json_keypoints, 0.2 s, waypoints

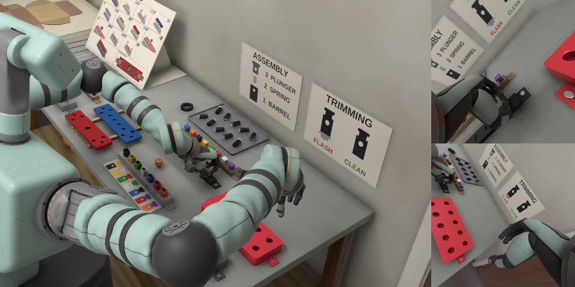R 452 -426 193, 0 0 -100, 99 17 0, 37, tips 13 14 105, 18 65 105, 3 64 106. L 557 -93 16, 8 -2 -100, -98 18 -8, 0, tips 15 -30 90, 16 -46 91, 6 -37 57. Base. Camera -229 -843 934, 59 55 -60, 69 -72 3
{"right": {"points": [451.8, -425.0, 313.0, 423.6, -430.5, 193.0, 480.3, -420.7, 193.0], "thumb": [12.9, 14.5, 104.8], "index": [18.2, 64.8, 105.3], "middle": [3.3, 64.3, 105.6]}, "left": {"points": [546.8, -91.0, 135.8, 547.0, -91.4, 15.3, 566.6, -95.0, 17.0], "thumb": [14.8, -29.8, 90.0], "index": [16.1, -46.1, 91.4], "middle": [5.6, -36.7, 57.0]}, "base": [0.0, 0.0, 0.000]}

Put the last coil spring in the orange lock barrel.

{"right": {"points": [451.7, -424.9, 312.9, 423.5, -430.4, 192.9, 480.2, -420.6, 192.9], "thumb": [13.0, 14.2, 104.8], "index": [18.1, 64.7, 106.0], "middle": [3.3, 64.4, 105.6]}, "left": {"points": [541.6, -89.9, 152.1, 541.7, -90.2, 31.7, 561.3, -93.8, 33.3], "thumb": [15.4, -32.6, 89.1], "index": [16.6, -43.5, 90.2], "middle": [5.5, -36.7, 54.9]}, "base": [0.1, 0.1, 0.000]}
